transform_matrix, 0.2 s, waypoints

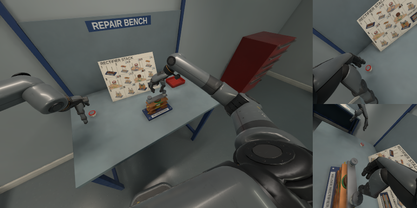R 622 -208 160, 1 1 -100, 38 92 1, 29, tips 16 25 124, 26 70 125, 6 71 124, -13 40 66. L 560 207 177, 1 -1 -100, -100 -10 -1, 96, tips 17 13 122, 29 -106 123, 6 -107 125, -18 -107 121. Base. Head -19 47. Camera 125 -25 596, 64 -23 -73, -33 -94 0
right matrix: -0.924 0.381 0.012 0.622 0.381 0.924 0.009 -0.208 -0.008 0.012 -1.000 0.160; gripper: 0.029; thumb: 0.016 0.025 0.124; index: 0.026 0.070 0.125; middle: 0.006 0.071 0.124; ring: -0.013 0.040 0.066
left matrix: 0.097 -0.995 0.008 0.560 -0.995 -0.097 -0.007 0.207 0.008 -0.007 -1.000 0.177; gripper: 0.096; thumb: 0.017 0.013 0.122; index: 0.029 -0.106 0.123; middle: 0.006 -0.107 0.125; ring: -0.018 -0.107 0.121
base: 0.000 0.000 0.000
head: -0.339 0.820

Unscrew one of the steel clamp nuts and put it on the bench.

right matrix: -0.923 0.384 0.007 0.602 0.384 0.923 0.003 -0.225 -0.006 0.005 -1.000 0.159; gripper: 0.033; thumb: 0.017 0.020 0.123; index: 0.026 0.071 0.125
left matrix: 0.088 -0.996 0.005 0.561 -0.996 -0.088 -0.002 0.204 0.003 -0.005 -1.000 0.176
